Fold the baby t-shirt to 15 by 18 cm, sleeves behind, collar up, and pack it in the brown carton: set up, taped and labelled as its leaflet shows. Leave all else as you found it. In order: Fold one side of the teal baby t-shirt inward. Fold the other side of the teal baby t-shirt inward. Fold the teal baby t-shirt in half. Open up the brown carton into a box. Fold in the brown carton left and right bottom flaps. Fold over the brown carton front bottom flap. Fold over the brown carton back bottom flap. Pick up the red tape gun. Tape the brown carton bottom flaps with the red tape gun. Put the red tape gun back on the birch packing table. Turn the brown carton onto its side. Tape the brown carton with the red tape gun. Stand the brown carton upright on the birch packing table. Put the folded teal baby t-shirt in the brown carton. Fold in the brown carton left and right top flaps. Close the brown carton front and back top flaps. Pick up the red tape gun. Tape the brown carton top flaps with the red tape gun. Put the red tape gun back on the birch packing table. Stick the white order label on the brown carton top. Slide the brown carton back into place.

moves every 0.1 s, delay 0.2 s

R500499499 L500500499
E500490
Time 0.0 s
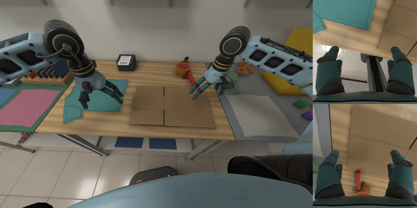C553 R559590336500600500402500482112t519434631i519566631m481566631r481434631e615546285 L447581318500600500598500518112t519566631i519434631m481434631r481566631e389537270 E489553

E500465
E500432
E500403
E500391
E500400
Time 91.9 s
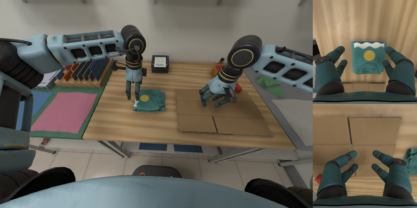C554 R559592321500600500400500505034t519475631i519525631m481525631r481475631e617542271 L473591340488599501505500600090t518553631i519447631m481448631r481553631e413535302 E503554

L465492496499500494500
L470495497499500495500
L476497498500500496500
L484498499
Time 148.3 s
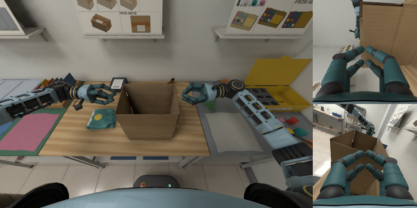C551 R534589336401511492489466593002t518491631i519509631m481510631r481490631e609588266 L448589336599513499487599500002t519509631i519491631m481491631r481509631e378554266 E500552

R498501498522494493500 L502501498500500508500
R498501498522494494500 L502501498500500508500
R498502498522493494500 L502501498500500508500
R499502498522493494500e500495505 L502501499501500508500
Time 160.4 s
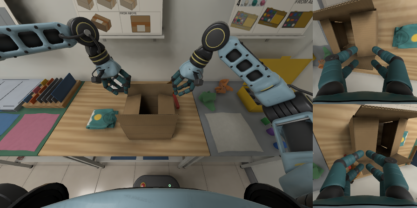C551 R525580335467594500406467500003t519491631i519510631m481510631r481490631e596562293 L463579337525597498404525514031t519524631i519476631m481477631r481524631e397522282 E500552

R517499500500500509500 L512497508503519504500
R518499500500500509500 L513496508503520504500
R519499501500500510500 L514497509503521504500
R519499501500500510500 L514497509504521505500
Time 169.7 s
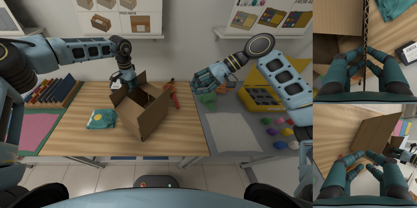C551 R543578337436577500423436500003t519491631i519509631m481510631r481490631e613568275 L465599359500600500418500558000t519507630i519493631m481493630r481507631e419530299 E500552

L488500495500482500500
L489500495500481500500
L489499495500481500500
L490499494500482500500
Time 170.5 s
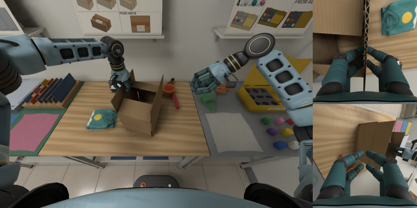C551 R543578337436577500423436500003t519491631i519510631m481510631r481490631e613568275 L458600357500600500402500521000t519507630i519493631m481493630r481507631e413528296 E500552

L495499496500489500500
L496499496500491500500
L497500497500492500500
hold
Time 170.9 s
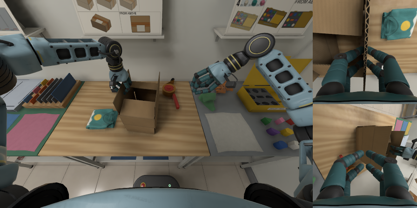C551 R543578337436577500423436500003t519491631i519509631m481510631r481490631e613568275 L456600356500600500400500507000t519507630i519493631m481492630r481506631e412527295 E500552

L499499498500497500500
hold
hold
hold
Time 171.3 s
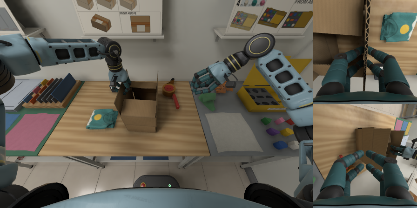C551 R543578337436577500423436500003t519491631i519509631m481510631r481490631e613568275 L456600355500600500400500501000t519507630i519493631m481492630r481506631e411527295 E500552

R495501503500500501500
R491503507500501502500
R484506513500501504500
R480508517501501505500
R476509521501501506500
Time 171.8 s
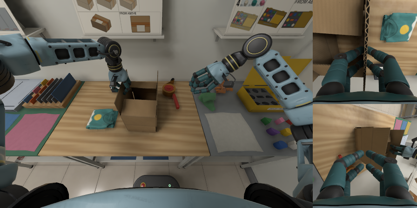C551 R542579338435576500424435501003t519491631i519510631m481510631r481490631e612568276 L456600355500600500400500501000t519507630i519493631m481492630r481506631e411527295 E500552

R473510523501501507500
R472510524500501507500
R471511524501502507500
R471511525501502507500
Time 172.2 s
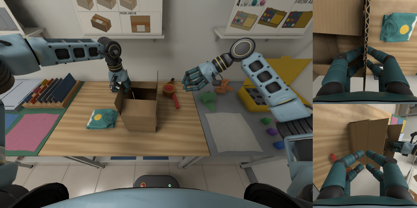C551 R534582345430571501429430501003t519491631i519510631m481510631r481490631e607571281 L456600355500600500400500501000t519507630i519493631m481492630r481506631e411527295 E500552

R471511525501502507500
R472511525501502507500
R472511524501502507500
R473511523501501507500e475503515
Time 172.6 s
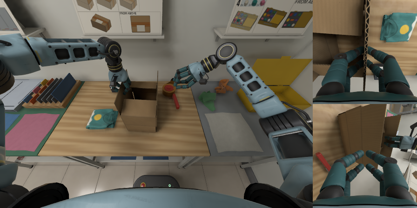C551 R525586354424565502435424502003t519491631i519510631m481510631r481490631e599574287 L456600355500600500400500501000t519507630i519493631m481492630r481506631e411527295 E500552

R475510521501501506500
R479508519501501505500
R483506514500502504500
R490503509
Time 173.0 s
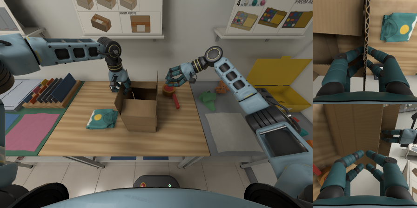C551 R516589362420560503440420502003t519491631i519510631m481510631r481490631e591576291 L456600355500600500400500501000t519507630i519493631m481492630r481506631e411527295 E500552

R495502503500501501500
R499500500
hold
hold
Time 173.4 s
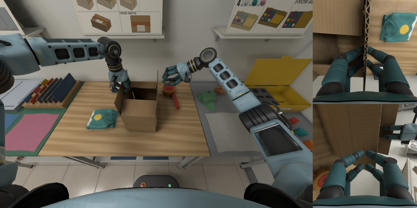C551 R513591365418557504443418503003t519491631i519510631m481510631r481490631e587576294 L456600355500600500400500501000t519507630i519493631m481492630r481506631e411527295 E500552

hold
hold
hold
R501499498
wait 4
R494499500500500499500
R487499500500500498500
R478499500501500496500
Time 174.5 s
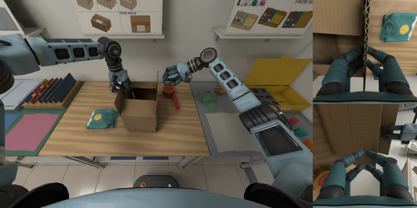C551 R513590365418557504443418503003t519491631i519510631m481510631r481490631e587576294 L456600355500600500400500501000t519507630i519493631m481492630r481506631e411527295 E500552

R473500500501500495500
R473500499500500494500
R478501499500500494500
R482502499500500494500
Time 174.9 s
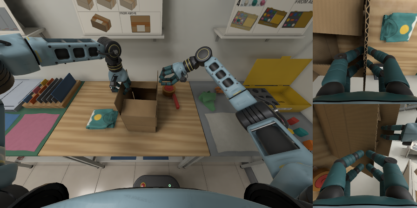C551 R507591366420560504440420502003t519491631i519510631m481510631r481490631e584575296 L456600355500600500400500501000t519507630i519493631m481492630r481506631e411527295 E500552

R484503499500500494500m500502501
R484505499500500494500i500504502m500504502 Lt500490495m500517492r500479488
R483507498500500494500i500506502
R482509498500500494500i500508503m500507503 Lm500515492
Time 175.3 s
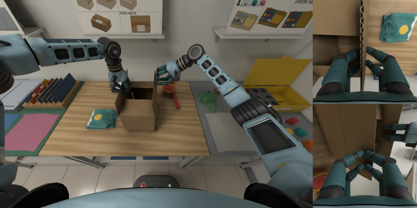C551 R502591366424565504435424503000t519491631i519505629m481506629r481490631e579573298 L455600355499600500400499501000t519508630i519494631m481493630r481507631e411527295 E500552

R482510498500499493500i500510505m500509504 L504499500i500515491m500513493r500477487
R481512498499499493500i500513506m500511505r500501499 Lt500487494i500516491m500515491r500478489
R480514498499499493500i500515507m500514506
R478515498499500493500i500518508m500516506
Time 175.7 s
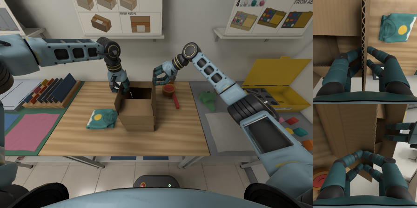C551 R499592367429570504430429503000t519489631i519502627m481502628r481489632e576571301 L454600356499600500400499501000t519511631i519496630m481495630r481510632e411527295 E500552

R478515498500500493500i500520509m500518507
R478516498500500493500i500523510m500520508
R477517498500500493500i500525510m500522509
R477518498499500493500i500528510m500524508 Li500508494m500507496r500469486
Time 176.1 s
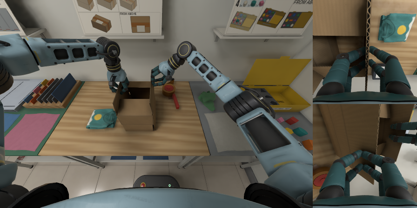C551 R496594368434575504425434503000t519488632i519500626m481501627r481488632e572569303 L453600356498600500400498501000t519515632i519501628m481500627r481515634e410527296 E500552

R477519498499500493500i500530510m500525508
R477520497499499493500i500532510m500526508
R499500501500500500500i500534510m500527508 L499501501500500500500
R501500501500500501500i500536510m500528508
